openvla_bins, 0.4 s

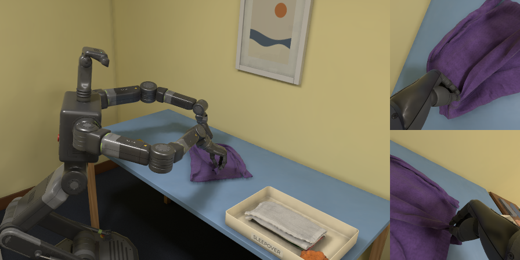R 116 173 1811, 7 91 42, 98 -15 15, 0, tips 14 37 125, 20 51 126, 2 48 126, -12 47 122, -28 49 109. L 26 87 2058, -49 83 26, -85 -39 -35, 0, tips 14 -42 126, 18 -56 127, 3 -50 127, -12 -47 122, -27 -49 109. Base. Camera 1721, 3 -92 -40

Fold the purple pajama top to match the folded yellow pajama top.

101 143 130 126 122 142 0 128 128 128 128 128 128 128 128 128 128 128 128 128 128 128 128 128 128 128 128 128 0 128 128 128 128 128 128 128 128 128 128 128 128 128 128 128 128 128 128
